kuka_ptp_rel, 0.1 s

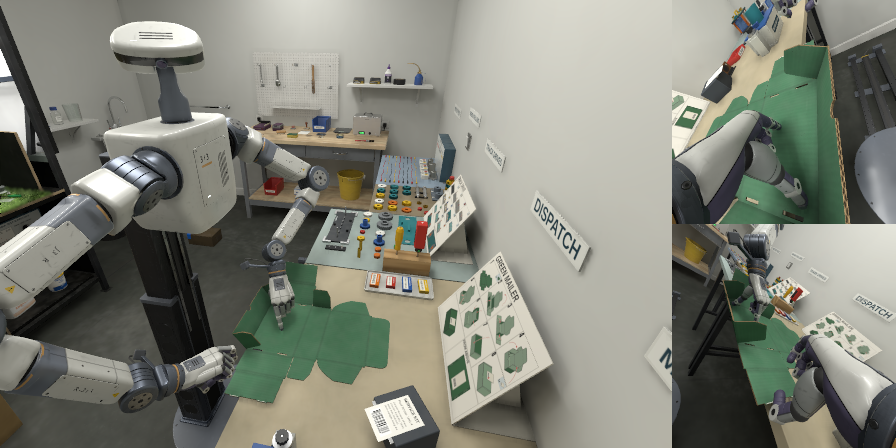R joints -33 78 -43 110 37 29 -8, 218 -269 74, 26 34 -91, 54 72 42, 29, tips 16 17 107, 16 77 108, 6 44 74, -10 40 66, -21 39 60. L joints 54 29 -128 111 -11 -42 76, 262 17 11, 1 -1 -100, -47 88 -2, 75, tips 15 15 121, 16 -105 124, 6 -44 74, -10 -40 66, -21 -39 60. Torso joints 883. Base. Camera 592 -765 812, -15 87 -47, 98 17 1

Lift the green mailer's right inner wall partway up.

R: PTP_REL {A1 0.31, A2 -1.65, A3 -0.27, A4 -1.66, A5 -0.37, A6 0.34, A7 0.02}
L: PTP_REL {A1 0.01, A2 0.02, A3 0.00, A4 -0.02, A5 -0.01, A6 0.05, A7 0.01}
L: GRIP(76.4)
